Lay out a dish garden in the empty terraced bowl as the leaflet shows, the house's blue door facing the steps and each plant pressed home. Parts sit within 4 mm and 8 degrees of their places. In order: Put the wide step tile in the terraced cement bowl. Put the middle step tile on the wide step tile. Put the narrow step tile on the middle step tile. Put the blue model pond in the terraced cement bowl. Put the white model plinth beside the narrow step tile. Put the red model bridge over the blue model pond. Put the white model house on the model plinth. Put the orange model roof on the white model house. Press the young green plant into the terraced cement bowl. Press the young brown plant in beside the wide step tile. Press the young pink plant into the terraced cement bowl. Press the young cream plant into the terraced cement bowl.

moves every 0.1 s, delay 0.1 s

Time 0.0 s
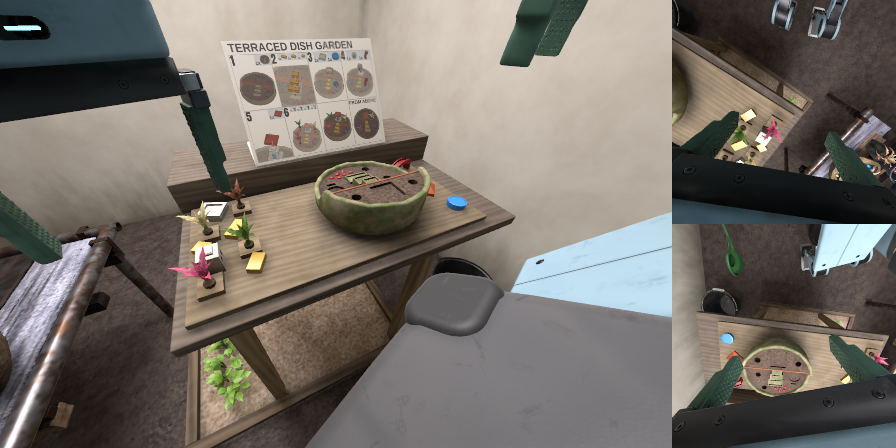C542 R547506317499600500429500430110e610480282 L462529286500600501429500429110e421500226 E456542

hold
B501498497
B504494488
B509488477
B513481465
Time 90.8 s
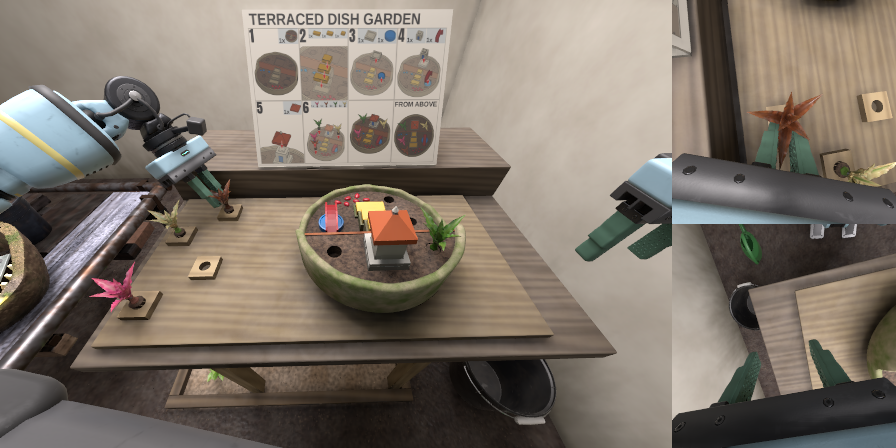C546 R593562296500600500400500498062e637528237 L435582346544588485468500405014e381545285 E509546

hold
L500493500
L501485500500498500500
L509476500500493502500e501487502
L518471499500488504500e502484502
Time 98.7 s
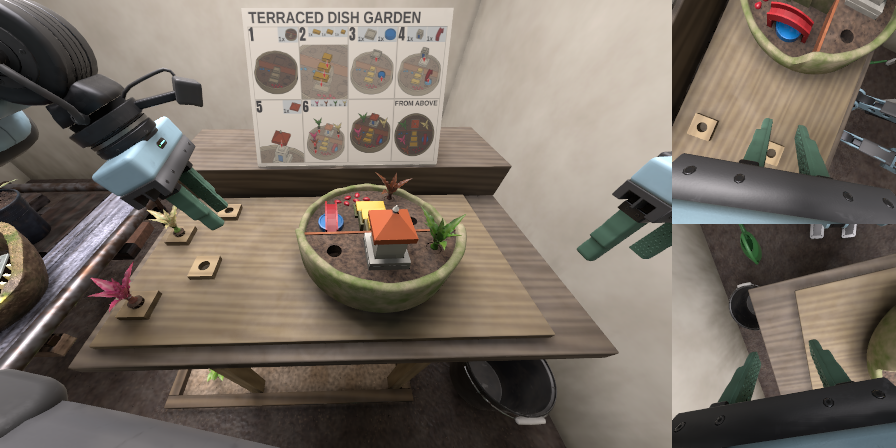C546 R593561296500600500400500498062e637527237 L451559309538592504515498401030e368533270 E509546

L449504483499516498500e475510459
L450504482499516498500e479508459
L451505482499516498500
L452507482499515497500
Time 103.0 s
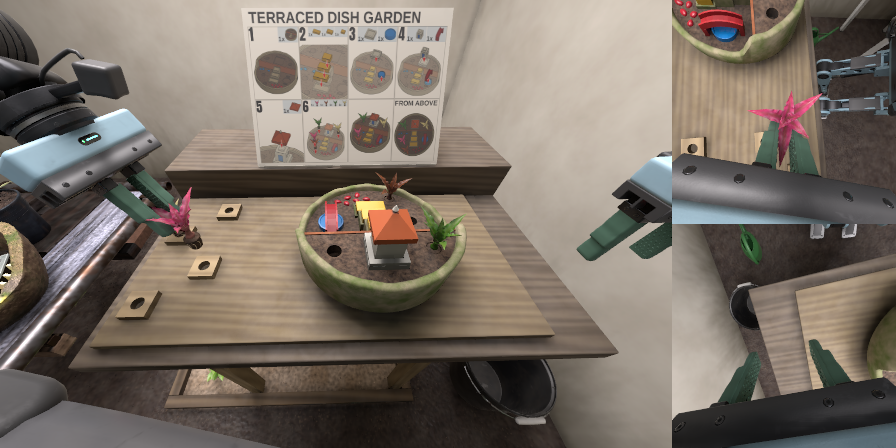C546 R593561296500600500400500498062e637528237 L453552302545589488476499403014e371531273 E509546

L552492517501498500500e536488537
L552493517501497499500e538487533
L552495516500497499500
L553497516500497500500
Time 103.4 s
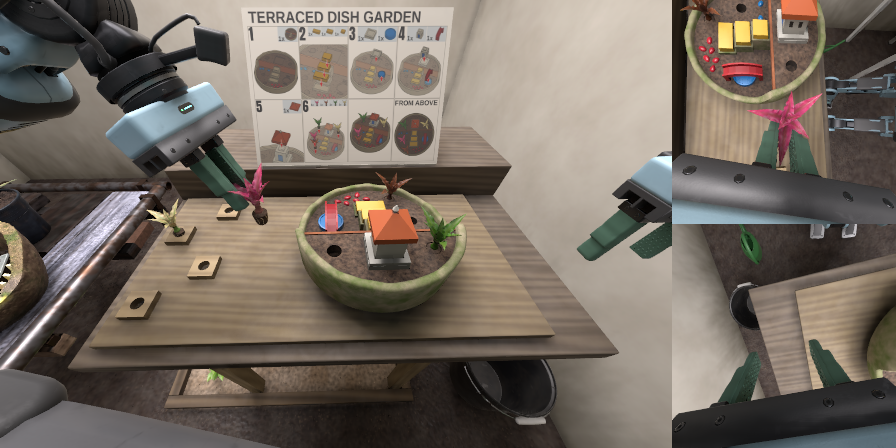C546 R593561296500600500400500498062e637527237 L473549309545589489479499402014e383527286 E509546

L553500517500497500500
L552501517501497499500
L552504517501497499500e546493518
L552507517501497500500e546495515
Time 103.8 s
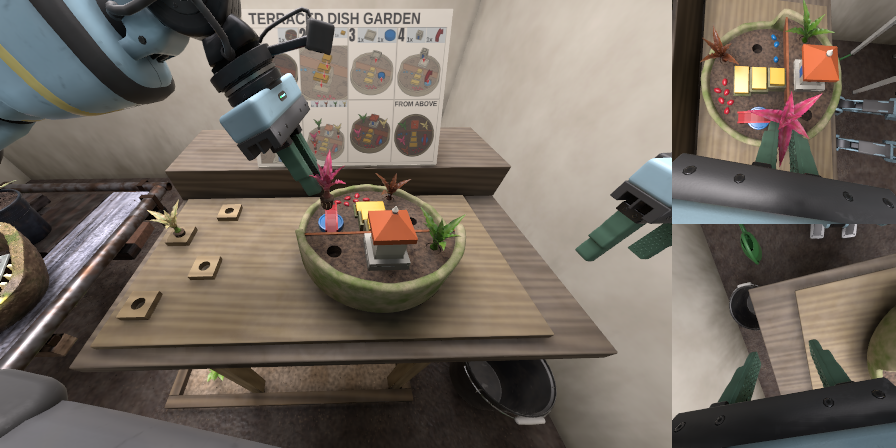C546 R593561296500600500400500498062e637528237 L496548317545589491483499401014e403524297 E509546

L551511517500497500500e548498513
L550514516
L547521515501498499500
L542525514501497499500
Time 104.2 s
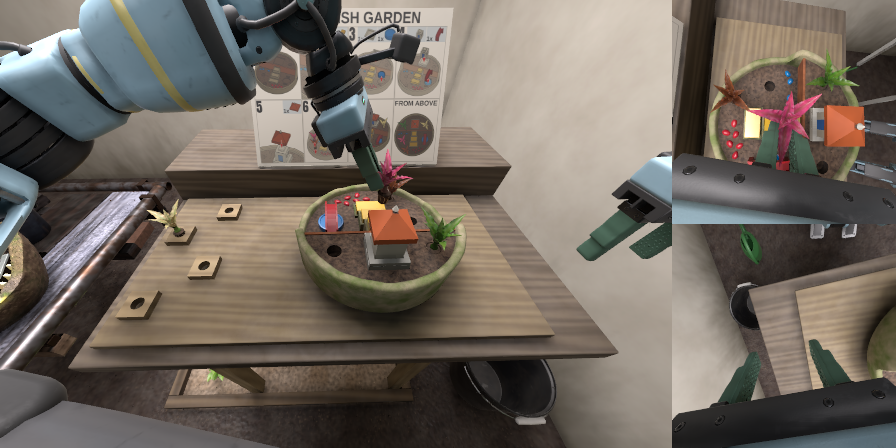C546 R593561296500600500400500498062e637528237 L519552324545589492486498401014e424522303 E509546

L530529511
L518529508500498500500
L508522504
L502514502
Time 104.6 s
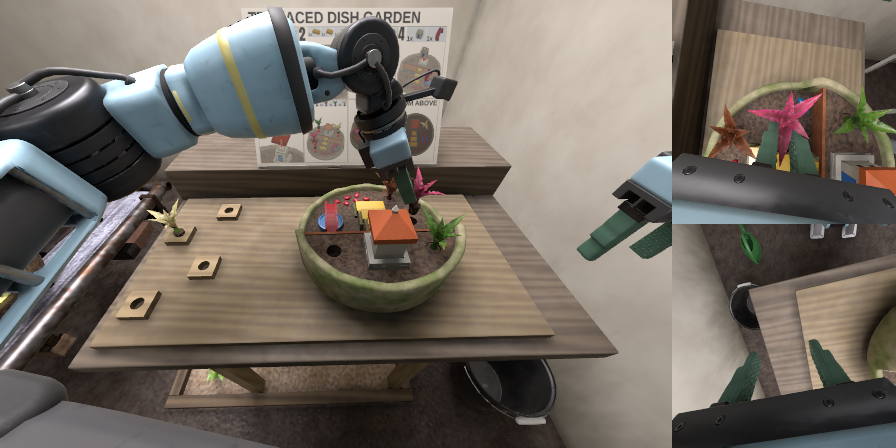C546 R593561296500600500400500498062e636527237 L533564328546589494490499401014e437528305 E509546

L500507500
hold
L500500500
hold
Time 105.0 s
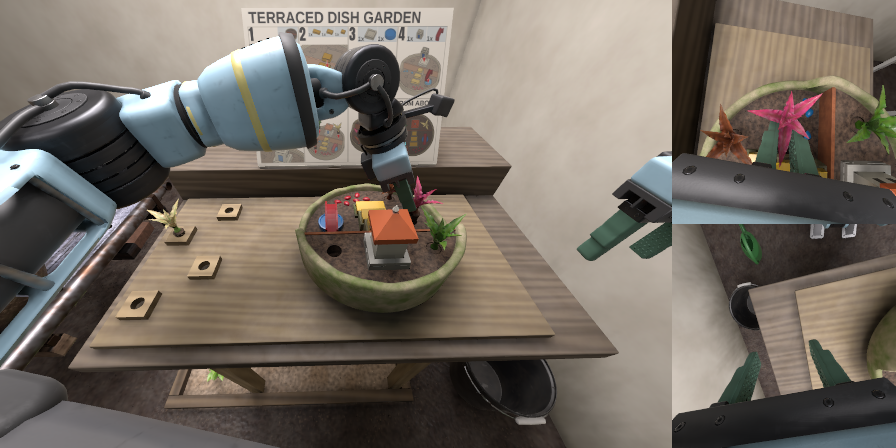C546 R593561296500600500400500498062e637527237 L534568329546589494490499400014e438530305 E509546

L500500500
L500503501501499499500
L500506502
L500509502
L500510501
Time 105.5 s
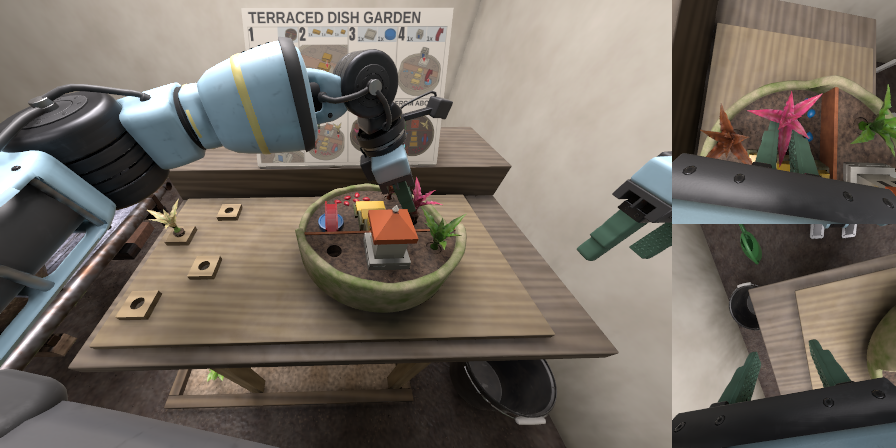C546 R593561296500600500400500498062e637528237 L534569329546588495491500400014e437530306 E509546

L499509500
L499507500
L500505500
L500504500
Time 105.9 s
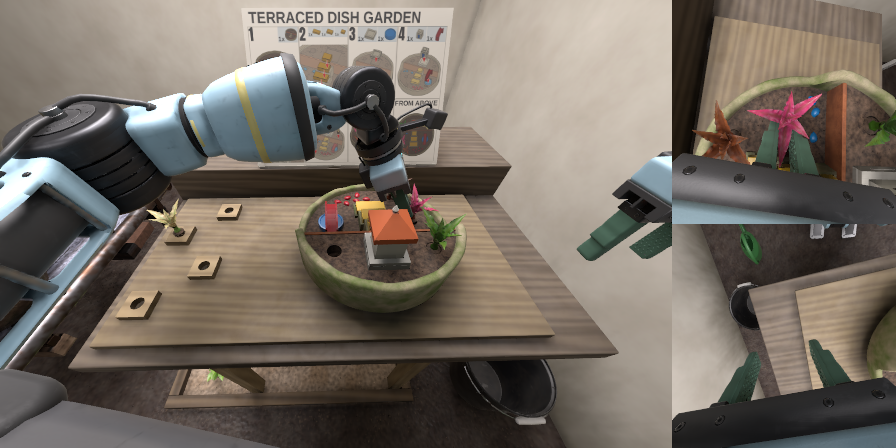C546 R593561296500600500400500498062e637528237 L533573329546588495491500400014e437532306 E509546

hold
L500501501
hold
hold
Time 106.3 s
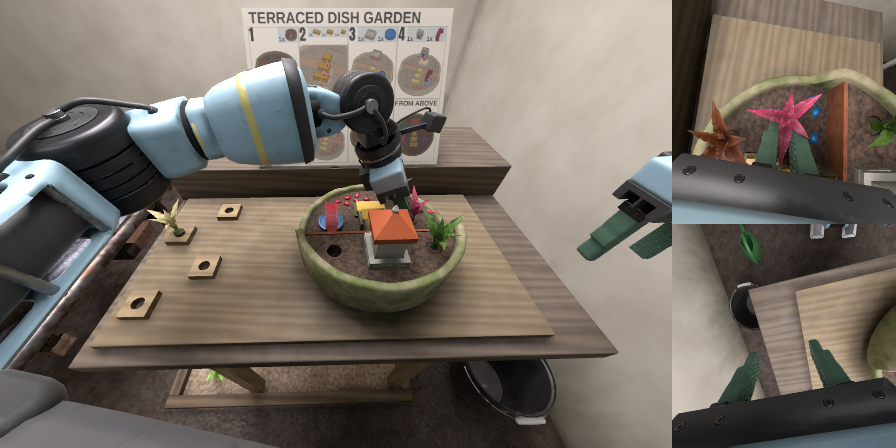C546 R593561296500600500400500498062e637528237 L533573329547588495491499400014e436533306 E509546

L500502500
L500504500
L500505499
L500506499
hold
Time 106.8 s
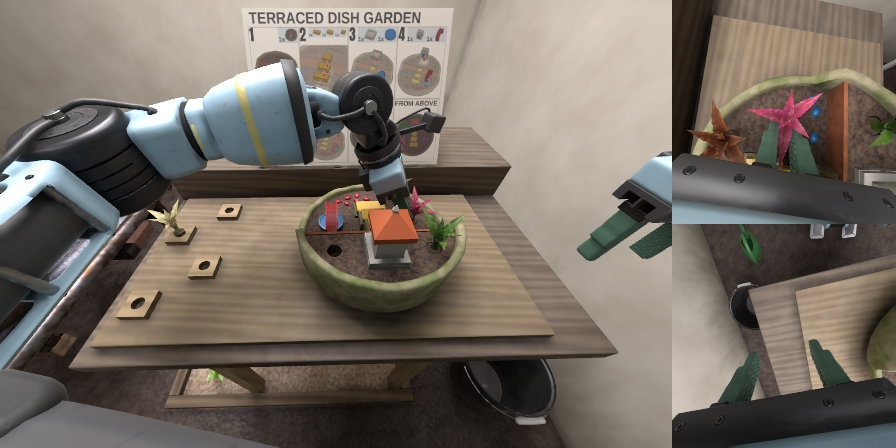C546 R593561296500600500400500498062e637528237 L534574329547588496491500400014e436533306 E509546

L500506500
L500506500
hold
L500507500
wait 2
L500504500500500502510
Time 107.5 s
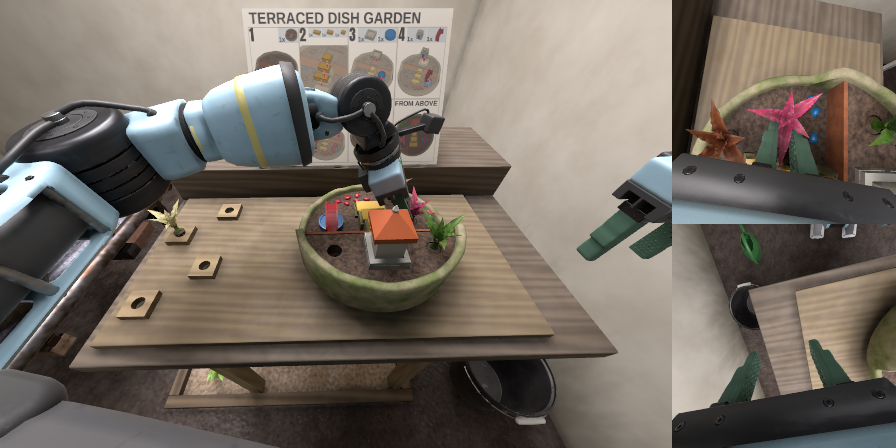C546 R593561296500600500400500498062e637528237 L533574329548588496491500400014e436534306 E509546

L500502500500500503511
L501499499
L499496499
L494494500
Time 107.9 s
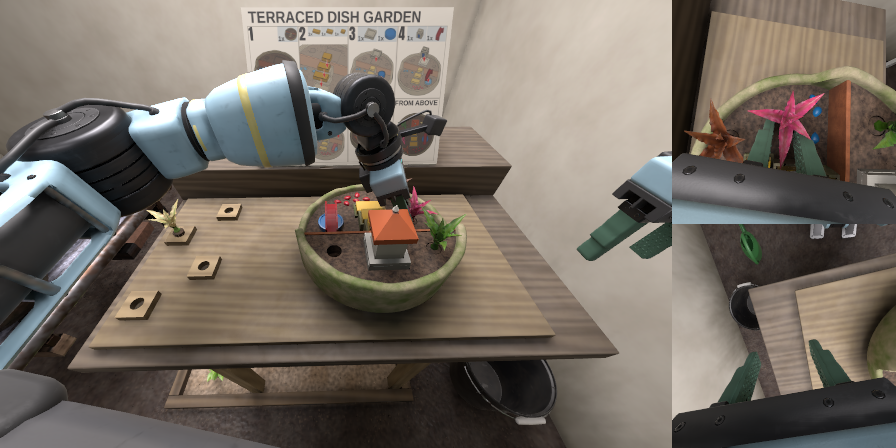C546 R593561296500600500400500498062e636527237 L533574329546589496491500400025e436533306 E509546

L489490502
L484480502
L480473501
L471475502500501500500
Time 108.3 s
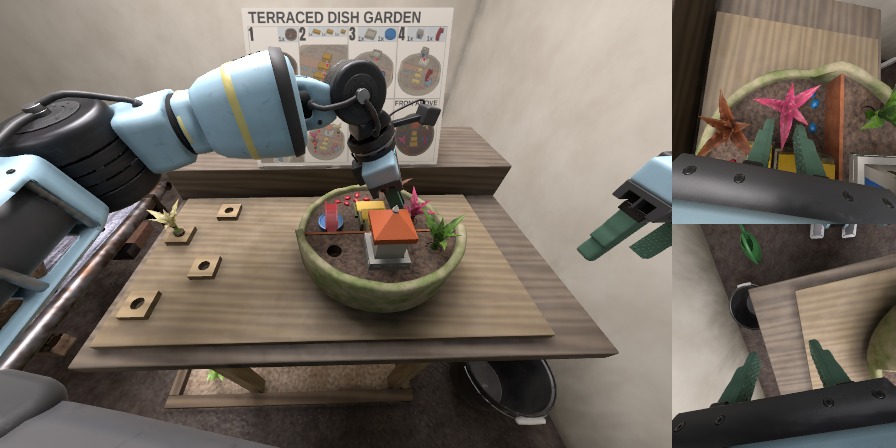C546 R593561296500600500400500498062e637527237 L529569329546589496491500400025e433531305 E509546

L462483502500502500500
L454489502500503500500
L450492502500503500500
L448494502499503501500e459501489
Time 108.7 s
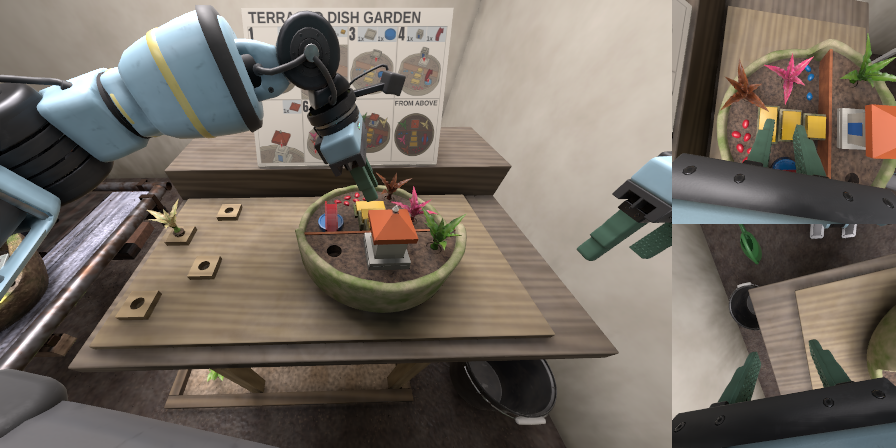C546 R593561296500600500400500498062e637528237 L513561330546589495489500401025e419528303 E509546

L449495501499503501500e461501487
L449497502500503500500e463502486
L448499502500503500505e464503484
L448500501499503501500
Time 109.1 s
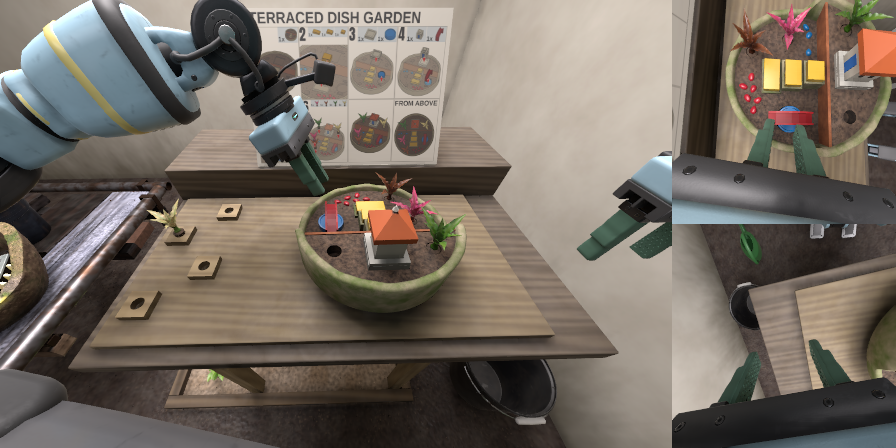C546 R593561296500600500400500498062e637527237 L491558330545589493484500401025e401529298 E509546

L449499501499503500500
L449500501500503500500
L448500501500503500500
L448502501500503501500
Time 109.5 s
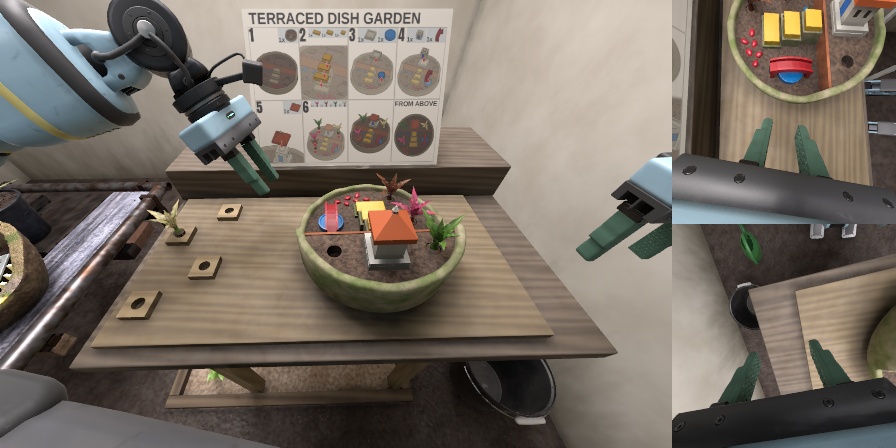C546 R593561296500600500400500498062e637528237 L468559331545589491480500402030e387532289 E509546

L448502502500503501500e476502479
L449503501499503500500e478503479
L449503501499503500500e480504479
L449504501500503500500e482504480
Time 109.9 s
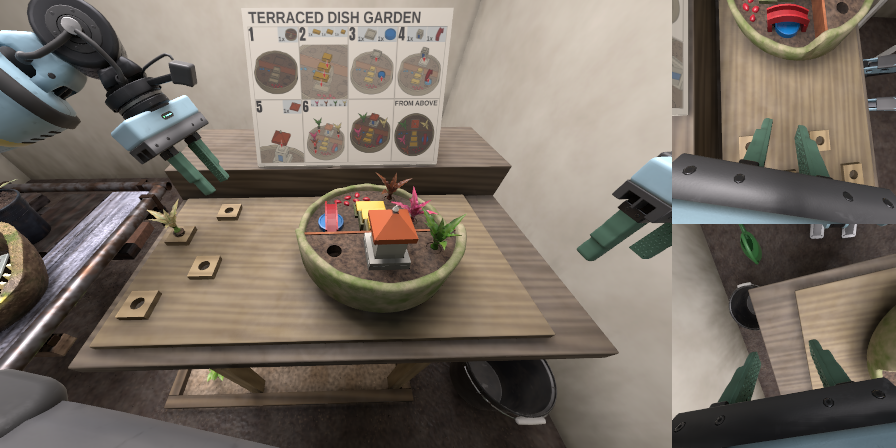C546 R593561296500600500400500498062e637527237 L445559331544589489476500403030e376534280 E509546

L449505501500503500500e484502481
L450508500e487503484
L454509500500502501500
L462511499500502501500
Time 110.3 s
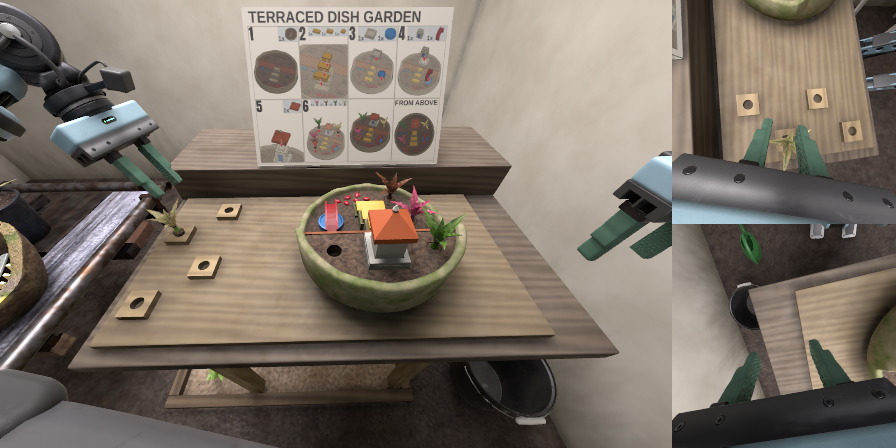C546 R593561296500600500400500498062e637527237 L423561331544589487472500404030e369535271 E509546

L471512499500502500500
L484511499
L494509499
L499506499
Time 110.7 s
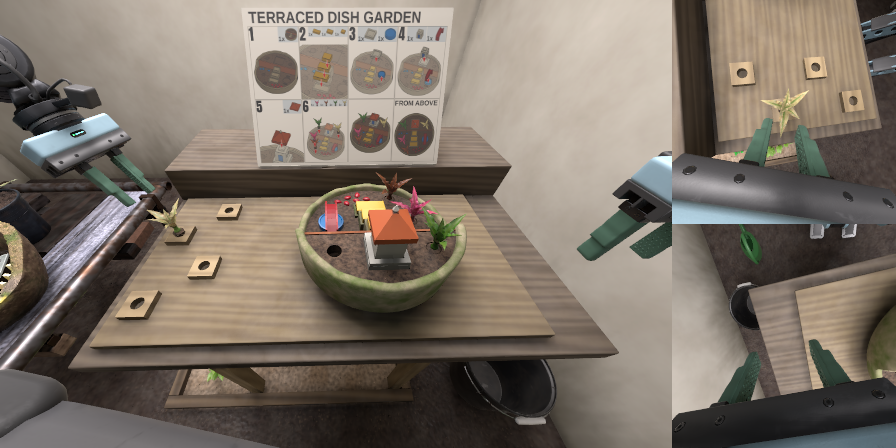C546 R593561296500600500400500498062e637527237 L410567330544589486469500405030e366538267 E509546

hold
hold
hold
L502507500500501500500
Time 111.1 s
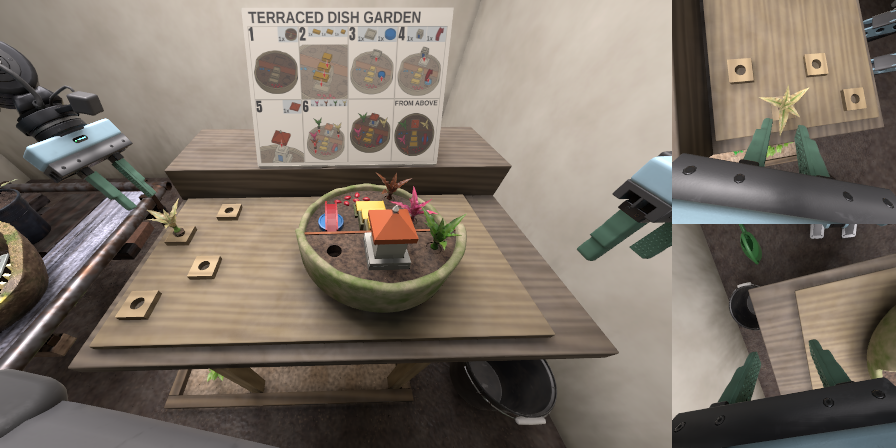C546 R593561296500600500400500498062e637527237 L410568330544589486469500405030e365538267 E509546

L505515499500501499500
L510524497
L513529495
L511524496
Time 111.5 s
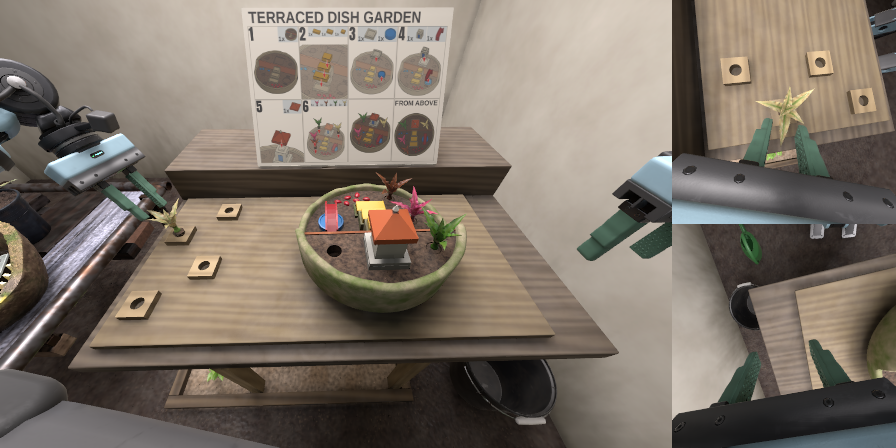C546 R593561296500600500400500498062e637527237 L413576329544588485468500405030e365540266 E509546

L507514497
L504507499
hold
L500501500
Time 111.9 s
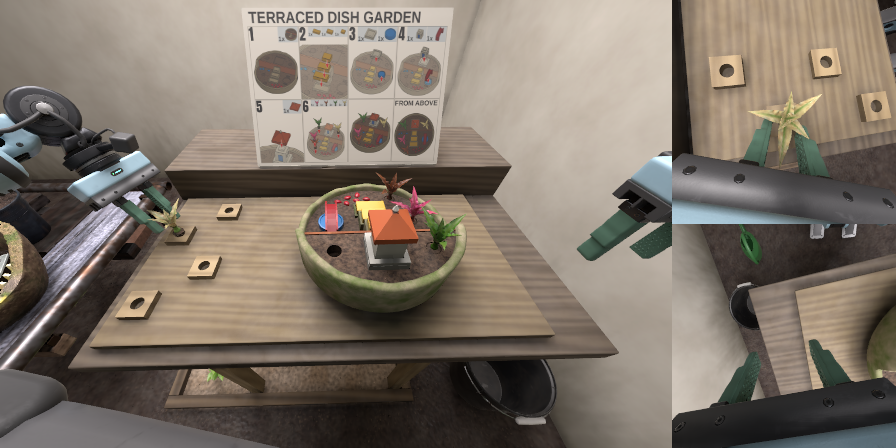C546 R593561296500600500400500498062e637527237 L416581328544588485468500405030e365542265 E509546

L500500500500500500477
hold
hold
L500500500
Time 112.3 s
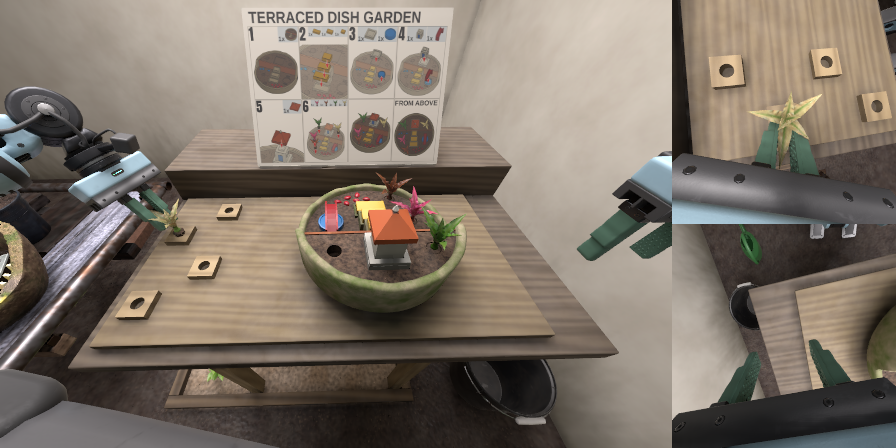C546 R593561296500600500400500498062e637527237 L416582328544588485468500405014e365542265 E509546

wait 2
L500493500
L502485499500502500500
L511477497501506501500
L522472494501510502500
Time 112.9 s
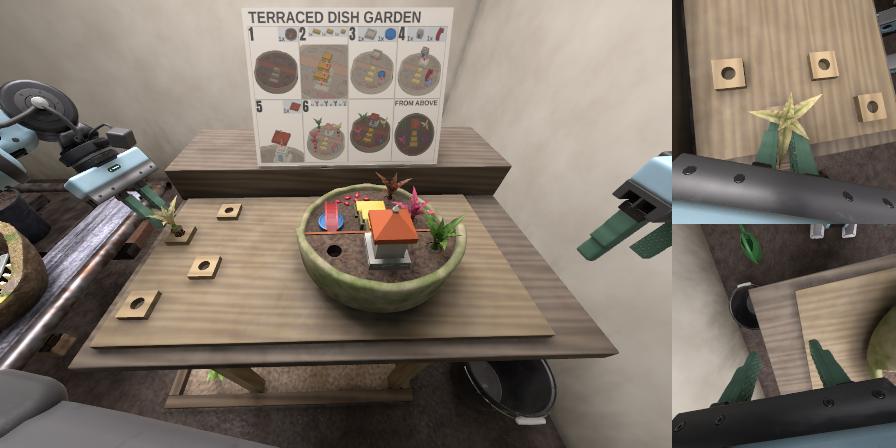C546 R593561296500600500400500498062e637527237 L417577328544589484466500406014e365541267 E509546

L533472490501514503500e513488519
L541474488501516502500e515487520
L544476487501516502500
L545479487501516502500
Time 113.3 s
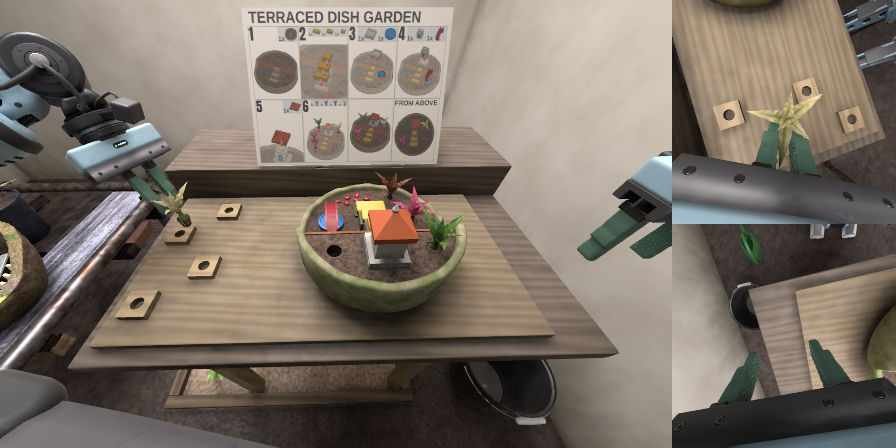C546 R593561296500600500400500498062e637527237 L429567324538590479450500413014e370537273 E509546

L546481487501516501500
L547482487500515500500
L548483486499516500500
L548485486499516501500e534487525
